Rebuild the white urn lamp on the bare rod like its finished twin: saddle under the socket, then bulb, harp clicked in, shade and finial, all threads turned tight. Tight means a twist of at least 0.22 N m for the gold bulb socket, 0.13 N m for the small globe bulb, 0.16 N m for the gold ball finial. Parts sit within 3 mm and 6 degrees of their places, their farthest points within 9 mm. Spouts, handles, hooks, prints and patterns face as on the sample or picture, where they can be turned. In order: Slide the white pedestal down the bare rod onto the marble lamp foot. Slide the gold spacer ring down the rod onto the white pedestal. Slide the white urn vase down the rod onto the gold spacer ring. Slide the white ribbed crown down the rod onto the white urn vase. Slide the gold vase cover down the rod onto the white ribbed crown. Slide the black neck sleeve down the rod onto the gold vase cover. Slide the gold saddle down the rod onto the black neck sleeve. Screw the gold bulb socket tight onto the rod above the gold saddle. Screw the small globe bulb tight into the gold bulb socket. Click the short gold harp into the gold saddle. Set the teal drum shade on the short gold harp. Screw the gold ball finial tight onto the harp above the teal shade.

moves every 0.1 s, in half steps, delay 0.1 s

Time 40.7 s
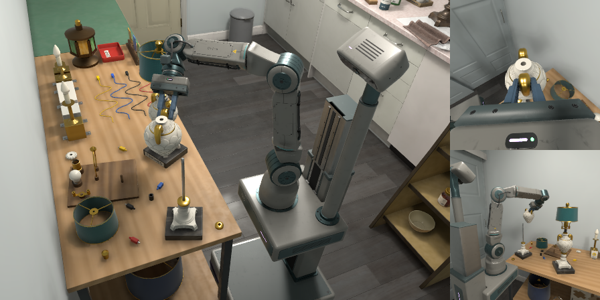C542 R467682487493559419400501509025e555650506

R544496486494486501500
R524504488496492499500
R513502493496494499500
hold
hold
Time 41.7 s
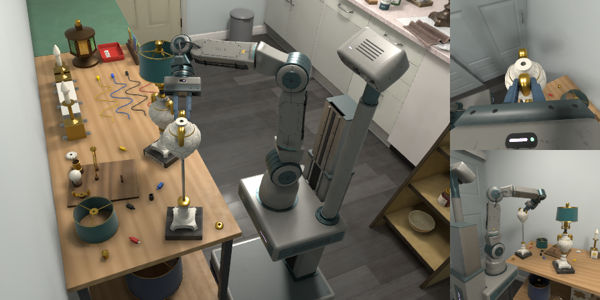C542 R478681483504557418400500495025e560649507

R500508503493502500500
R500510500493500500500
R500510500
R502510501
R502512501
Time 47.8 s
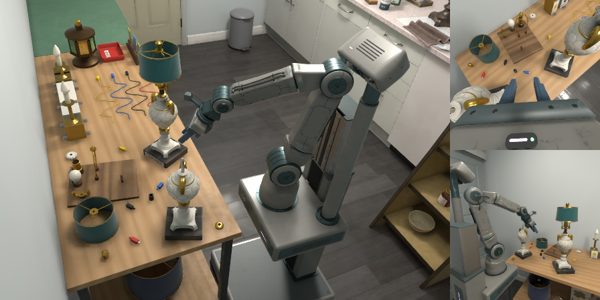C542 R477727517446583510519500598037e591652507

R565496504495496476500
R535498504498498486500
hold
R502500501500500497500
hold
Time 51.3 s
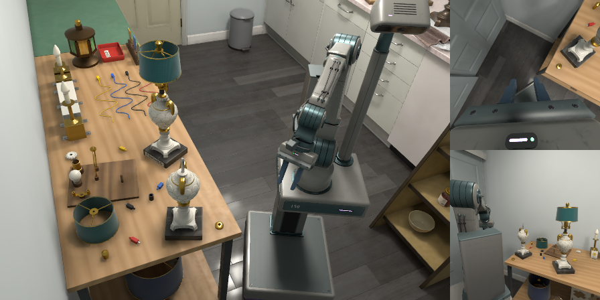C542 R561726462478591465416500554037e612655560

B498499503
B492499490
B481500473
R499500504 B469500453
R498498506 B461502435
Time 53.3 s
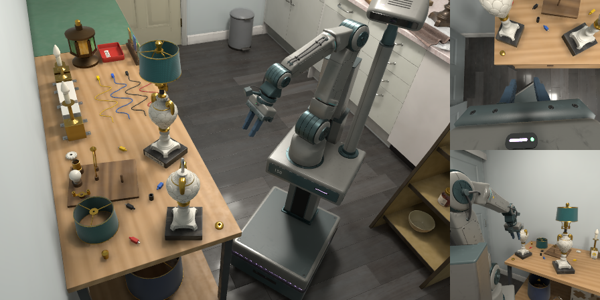C542 R529726527462591482457500590037e624655584

R497500500500502500500 B547498423
B550497419
B552496415
B552496414
B551496418
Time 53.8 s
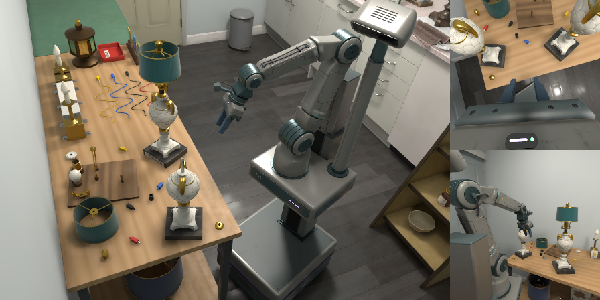C542 R501726532459591494485500599037e609655560

B548496423
B545497429
B540497437
R502500501 B534498448
B526498458
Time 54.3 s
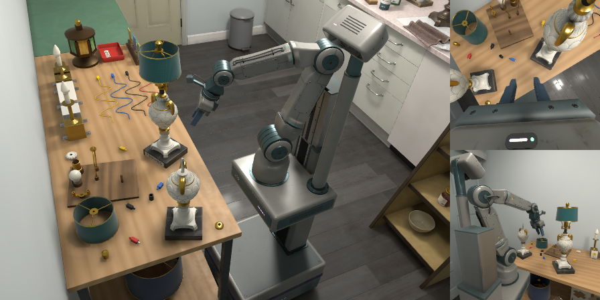C542 R480726542459591504509500600037e591655543

B518499472
B510499485
R501500498500498500500
hold
hold
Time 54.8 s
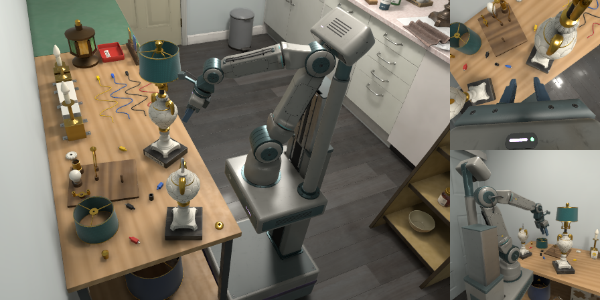C542 R476726545459591506514500599037e586655540

hold
hold
hold
B502500503
B506500513
B510500522
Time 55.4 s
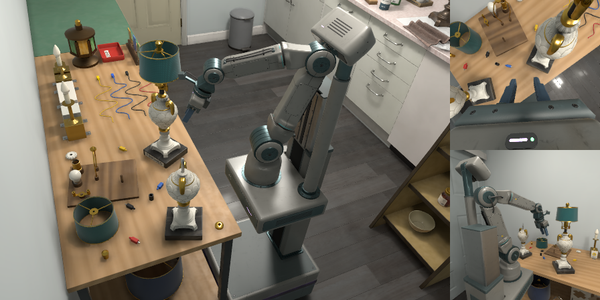C542 R476726545459591506514500599037e586655540

B510500523
hold
hold
hold
hold
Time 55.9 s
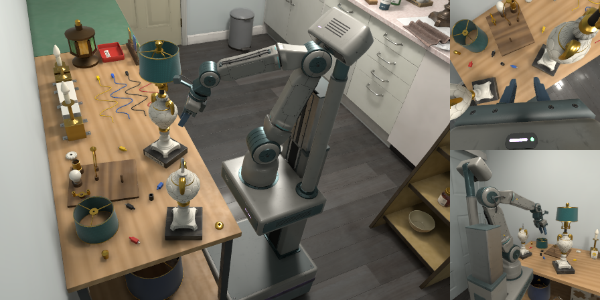C542 R472726539459591503508500600037e583655540

hold
hold
hold
hold
R497484498501496498531
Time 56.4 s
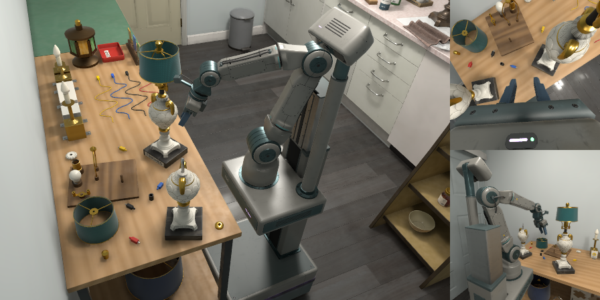C542 R472726539459591504509500600037e583655540

R489468494504490498500
R465464486508482496500
R440476477510474493500
R412496467514462491500
R394514464519452489500
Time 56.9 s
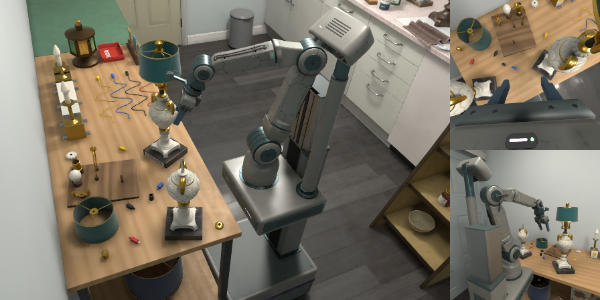C542 R466720536461592503497495600068e575653540

R384526464521442489500
R382532467525438487500
R383536476527434488500
R381538484528432486500
R380538496530432488500
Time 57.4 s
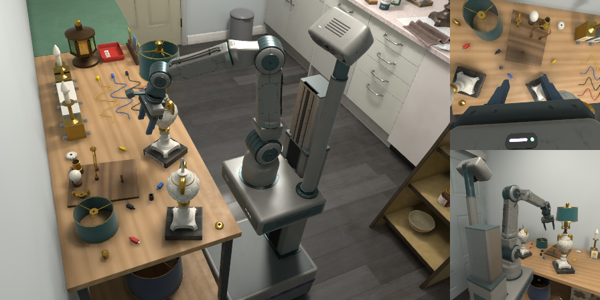C542 R433727528472596505441479578068e531651527

R379540500530430488500
R380540509531432489500
R380542522531432489500
R382542533533434490500
R384544540532438492500
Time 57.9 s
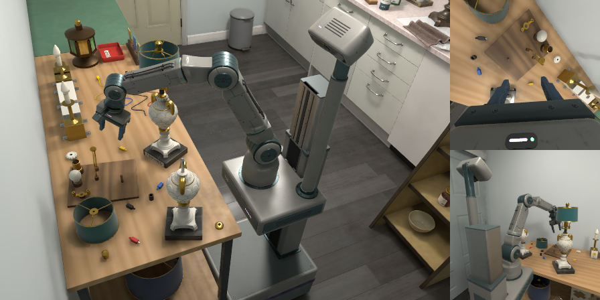C542 R402738530478596516406475521068e498665521

R389548546530440493500
R393554554529444495500
R398558561528446496500
R403564561527450498500
R410572562526454499500
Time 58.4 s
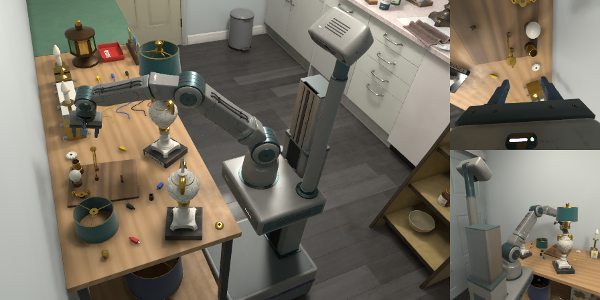C542 R376751541474593527406483470068e478682524

R417580562524456498500
R425588558521460499500
R433594554520466500500
R448596545517472501500
R460590535513476500500
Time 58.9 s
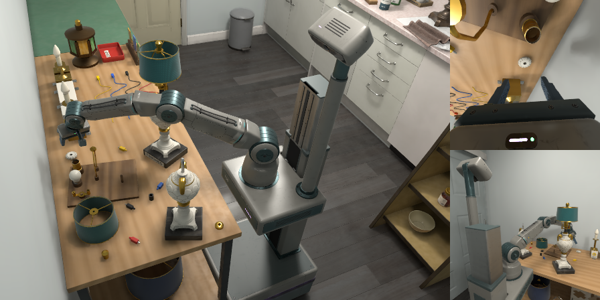C542 R354776558465587535426496433068e461711533

R475570523507484500500
R485548513504492501500
R494524505
R498508503502498501500
hold
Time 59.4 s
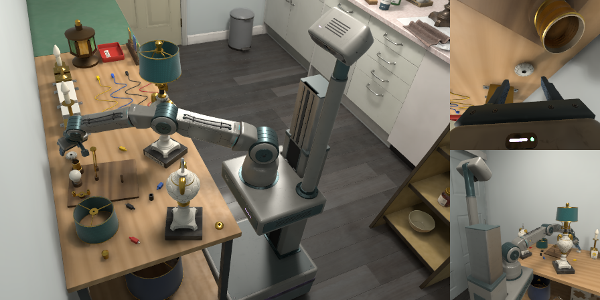C542 R349790562461585535433501426068e458720535

hold
hold
hold
R499512502
R496526505
R495536506500502500500
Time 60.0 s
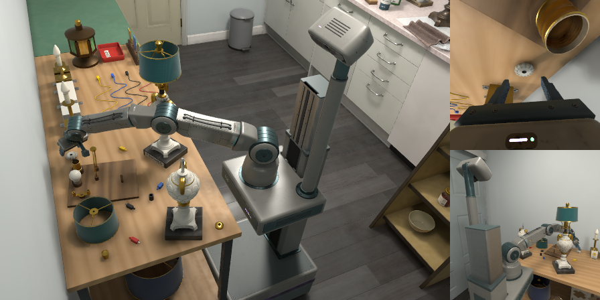C542 R349790562461585535434501425068e458721535

R494532505
R496526505
R498518503
R499508502
hold
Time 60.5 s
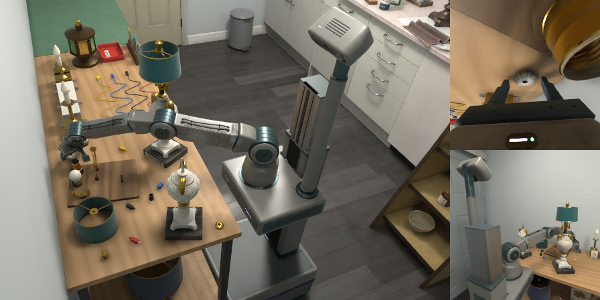C542 R348798563461585536433501426068e456728536

R500500500
R500500500500500500475
hold
hold
hold
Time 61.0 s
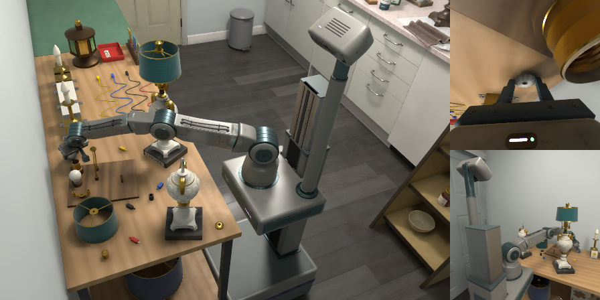C542 R348798563461585536433500426045e456728536

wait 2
R500482500
R501462498
R510432490500502500500
R522414481500504500500
R537402465500506500500
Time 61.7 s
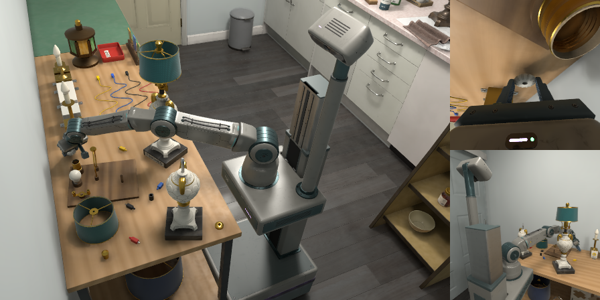C542 R348791563461585536433501426045e457723535

R551400453500506500500
R562404442500508500500
R571410436500508500500
R576420434500508497500
R580424432500508497500
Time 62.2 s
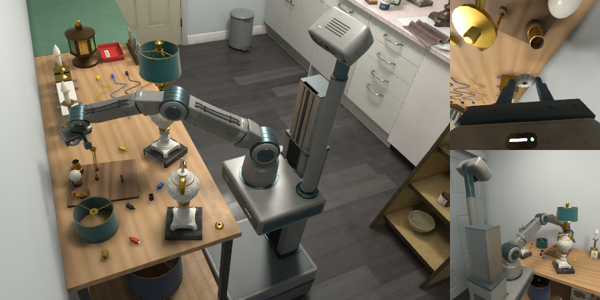C542 R362766550463585538429500430045e469694526

R582428432500510500500
R584430430500510500500
R586432430500508497500
R587436433500508497500
R591438434500510500500
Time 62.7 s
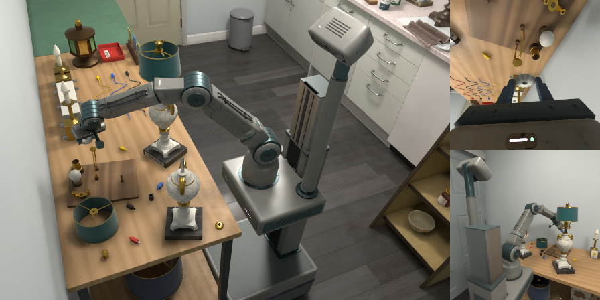C542 R383747532466585540424500436045e488674516

R594438433500510500500
R596440435501508498500
R596442437501508498500
R599442440501508498500
R601442441498508499500
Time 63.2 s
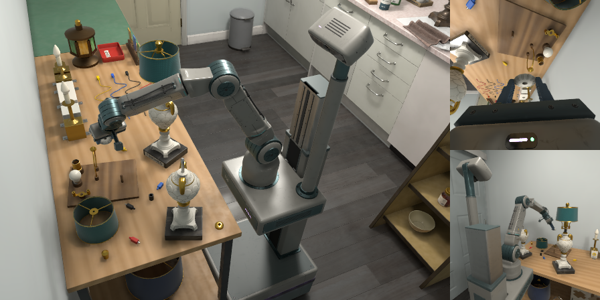C542 R408731515469585543419500441045e509660512

R603444445498508499500
R604448446501508498500
R606450448501506498500
R607450449501506498500
R610454448498506499500
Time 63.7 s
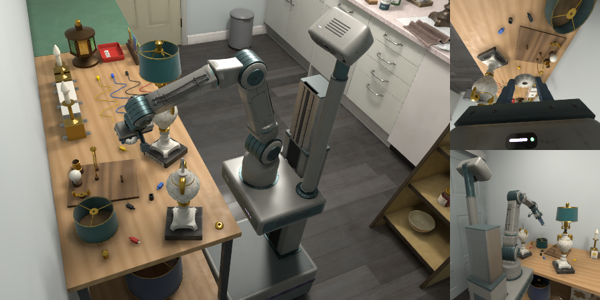C542 R435717501472585545416500446045e528653516

R610460446498506499500
R611466441501504498500
R607472439501504498500
R596484440
R580496448
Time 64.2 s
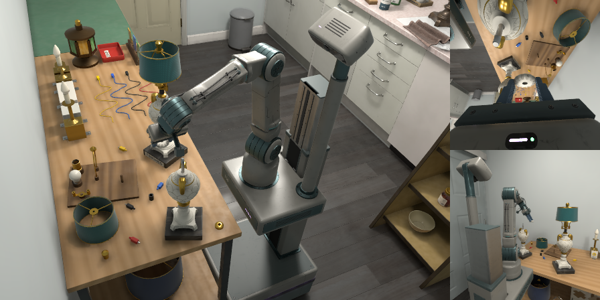C542 R466706485473585546413500450045e542650522

R558506461501502498500
R538508474
R523510483
R513508490498502499500
hold
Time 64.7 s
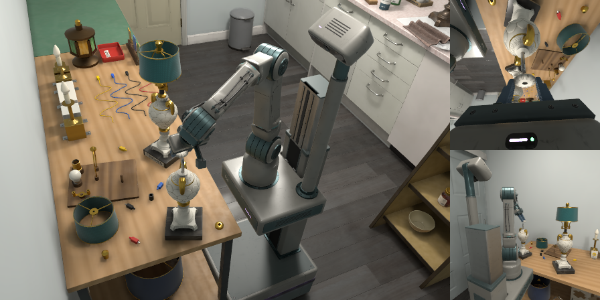C542 R478708477474584547413501451045e543650521

hold
hold
R501506498
R502512494
R502516494
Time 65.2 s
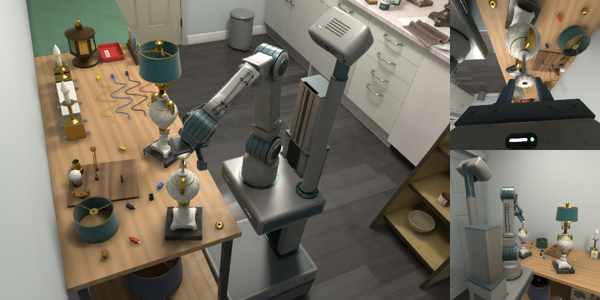C542 R478709477475585547412501452045e543650521

R501516498
R500514500
R500514500
R500520500
R500528500
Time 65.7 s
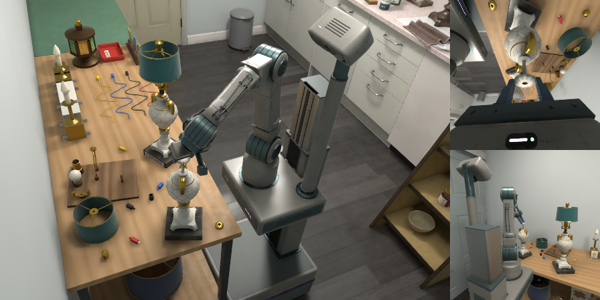C542 R478713476475585547413501452045e542650520

R500540500
R500548500
R500544500
R500534500
R500522500
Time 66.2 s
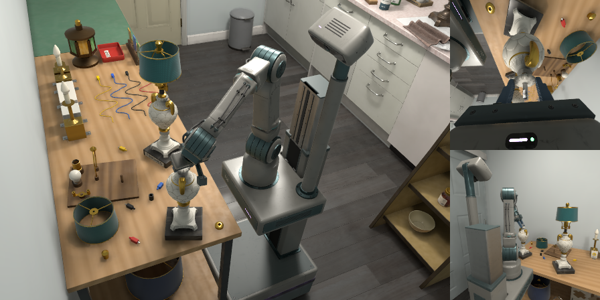C542 R478724476475585547413501452045e541650518

R500516500
hold
hold
hold
R500500500498500499515
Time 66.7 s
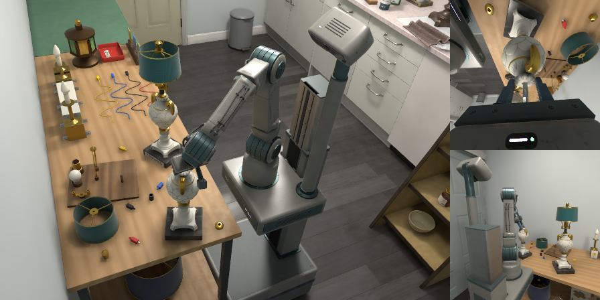C542 R478726476475585547413501452045e540650518

hold
R499500502500500500500
hold
hold
hold
R506484489
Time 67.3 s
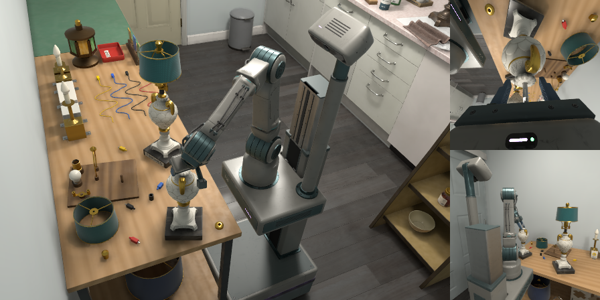C542 R478726476475585546413501452060e540650518

R514468478
R530458468
R544460466
R564482466498498499500
R579514470498496496500
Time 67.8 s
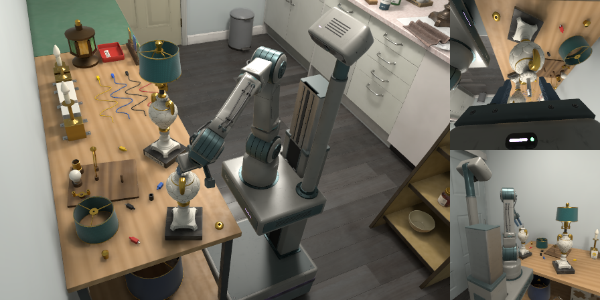C542 R485718469475585546413501451060e541650518

R577556478496496495500
R567592488495496496497
R554616501495496496500
R546624512495496494500
R539628522494496495500
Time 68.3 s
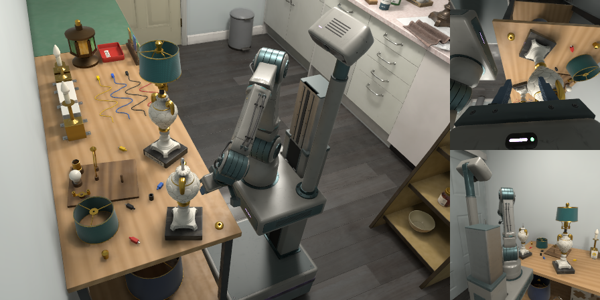C542 R504742466476588542415502448057e543650516

R533630526494496495500
R528628529492496497500
R524628528e485514448
R517622528496498499500e480520434
R509612522496500499500e475526428
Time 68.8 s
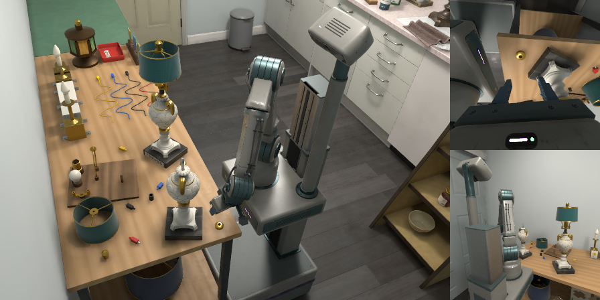C542 R511773473477590538416501445057e540652508

R501586516
R500558510
R499528504
hold
hold
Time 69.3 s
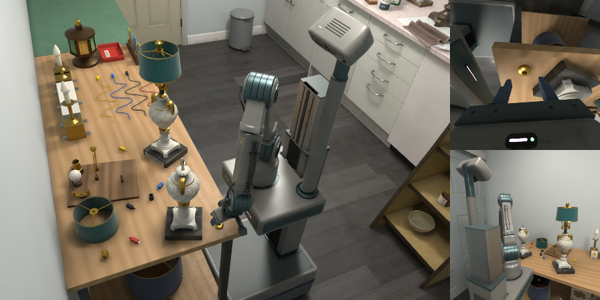C542 R511789476477590536416501445057e535658494

hold
R499514502
R498528503
R496534505
R498532506
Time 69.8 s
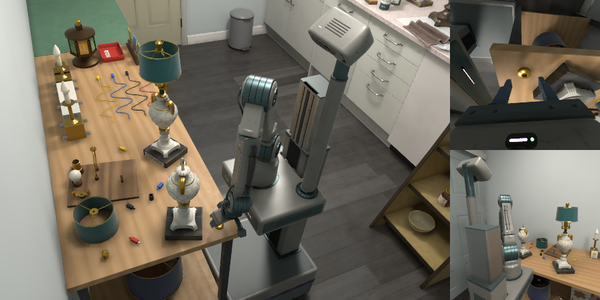C542 R511793477477590536416501446057e534659491

R498526506
R498518503
R499510502
hold
hold
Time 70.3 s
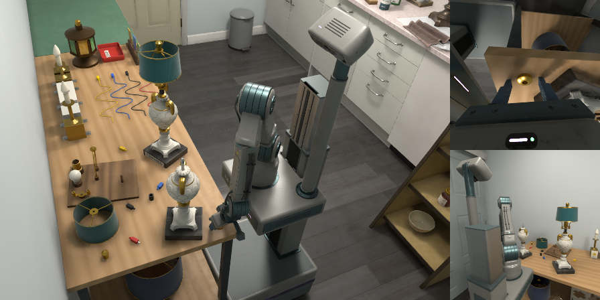C542 R510798478477590536416501445057e532662486

R500500500500498500460
R500500500500498500460
R500500500500500500460
R500498500500500500469
hold
hold
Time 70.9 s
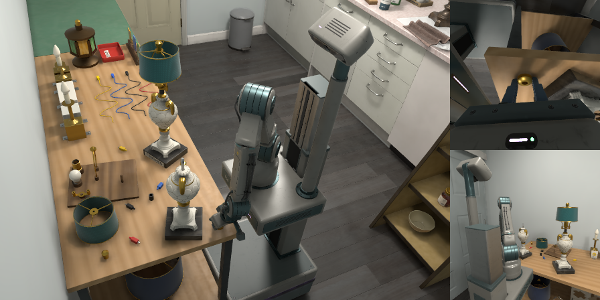C542 R510798478477590536417501445031e532662486

hold
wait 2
R500482500
R500462497500498500500
R498436493500494500500
R497414485500490500500
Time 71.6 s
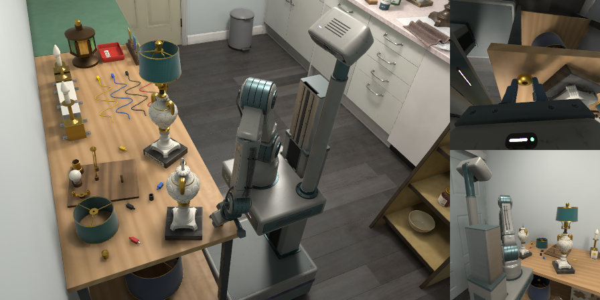C542 R510793477477590536417501444031e533660490

R493394480500484500500
R491382476500478500500
R487378475500470500500
R484376475502464501500
R480376480502456501500
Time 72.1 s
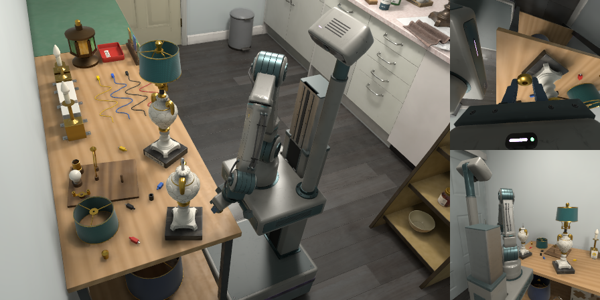C542 R508764471470591530430501428031e542651513

R478376483502448501500
R475376491500440500500
R470378497500436500500
R462382506500432500500
R456386514502428501500e525512589
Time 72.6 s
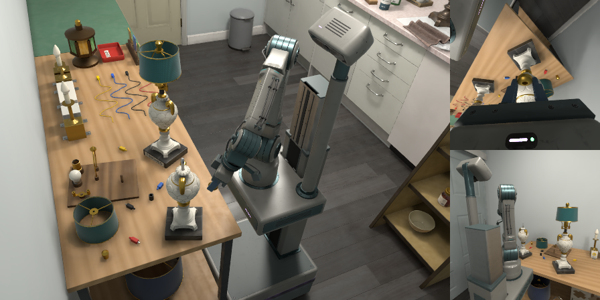C542 R501732468460591511474501403031e554649537

R446392521502428501500
R437404527500432500500
R429432524500442500500
R430460519500454503500
R441486511500470503500
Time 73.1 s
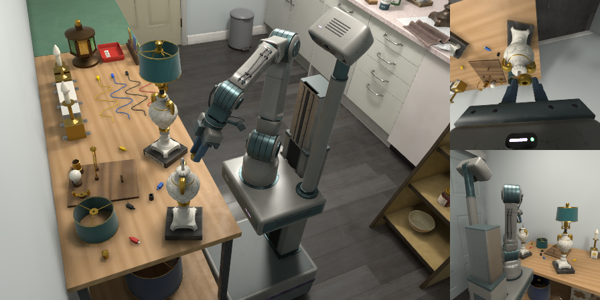C542 R484708474461591486535500406031e557652555

R459502504500482500500
R476508502500490500500
R487508500500494500500
R494504501
hold
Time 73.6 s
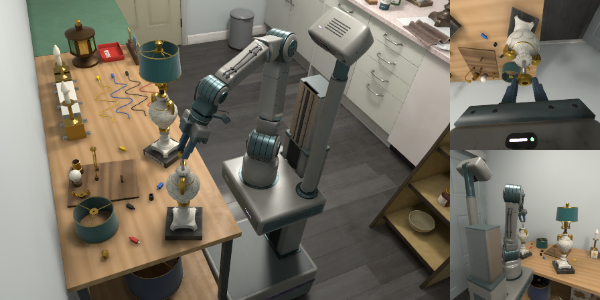C542 R478709475463591482544500410031e555652554

hold
hold
R500508500
R498516499501500498500
R500518500
R500518500
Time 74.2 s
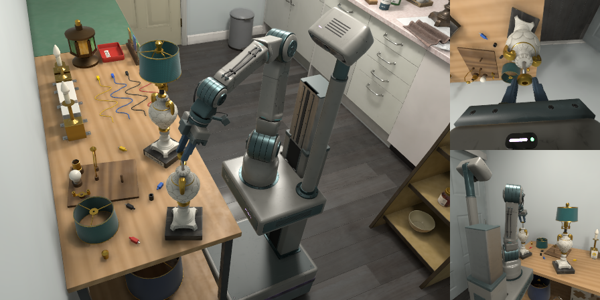C542 R477711475463591482544500410031e555652554

R500516500
R500518500
R500526500
R500536500
R500540500
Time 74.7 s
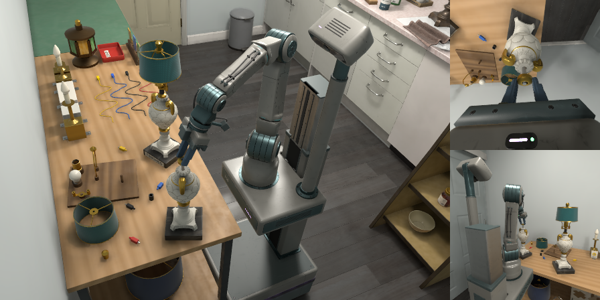C542 R477717475463591482544500410031e554652553

R500536500
R500528500
R500518500
R500510500
hold
